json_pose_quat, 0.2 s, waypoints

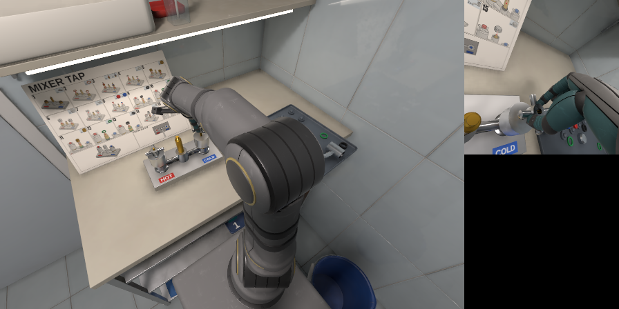R 476 -82 136, -1 0 -100, 67 -74 0, 8, tips 13 25 104, 13 53 105, 6 38 52. Base. Head -34 50. Camera 3 115 592, 53 -36 -76, -56 -83 0
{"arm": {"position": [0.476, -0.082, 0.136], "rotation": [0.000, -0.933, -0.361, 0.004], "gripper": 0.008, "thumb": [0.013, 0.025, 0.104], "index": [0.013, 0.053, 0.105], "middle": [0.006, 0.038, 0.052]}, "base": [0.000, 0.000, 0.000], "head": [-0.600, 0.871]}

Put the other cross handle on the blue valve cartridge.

{"arm": {"position": [0.477, -0.083, 0.132], "gripper": 0.000, "thumb": [0.014, 0.040, 0.099], "index": [0.016, 0.037, 0.099], "middle": [0.006, 0.037, 0.053]}, "head": [-0.602, 0.872]}
